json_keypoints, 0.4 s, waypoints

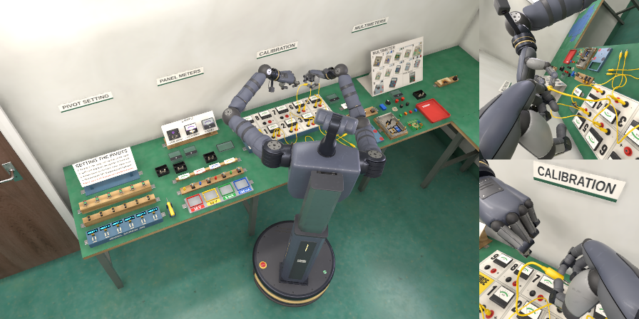R 655 64 321, -23 44 -87, 78 61 10, 0, tips 18 36 106, 19 55 107, 6 45 63, -10 43 56, -22 41 51. L 628 153 321, 32 -24 -92, -11 95 -29, 12, tips 17 -28 107, 17 -66 108, 6 -44 74, -9 -41 66, -21 -39 59. Base. Camera -1039 290 1851, 59 5 -80, 11 -99 2
{"right": {"points": [682.6, 11.5, 425.8, 646.9, 57.7, 320.5, 662.6, 70.0, 322.5], "thumb": [18.1, 35.5, 105.7], "index": [18.8, 55.2, 107.1], "middle": [6.3, 45.0, 62.8], "ring": [-9.7, 43.0, 55.6], "little": [-21.6, 41.3, 51.0]}, "left": {"points": [589.5, 182.0, 430.9, 626.2, 168.1, 316.4, 629.6, 138.0, 325.5], "thumb": [17.5, -28.1, 106.6], "index": [17.4, -66.0, 107.7], "middle": [6.0, -43.6, 74.0], "ring": [-9.5, -40.6, 65.9], "little": [-21.0, -39.1, 59.4]}, "base": [0.0, 0.0, 0.000]}

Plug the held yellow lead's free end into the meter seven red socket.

{"right": {"points": [667.7, 37.1, 398.9, 618.6, 80.4, 297.8, 633.4, 94.0, 298.4], "thumb": [21.0, 54.8, 95.5], "index": [23.7, 35.5, 90.8], "middle": [6.3, 44.5, 63.4], "ring": [-9.8, 43.2, 55.2], "little": [-20.9, 40.5, 51.8]}, "left": {"points": [562.0, 187.3, 445.6, 610.5, 165.7, 336.8, 604.5, 135.4, 344.8], "thumb": [17.2, -27.5, 106.3], "index": [17.9, -66.4, 107.3], "middle": [6.1, -43.4, 73.9], "little": [-20.8, -39.0, 59.2]}, "base": [-0.1, 0.0, 0.000]}
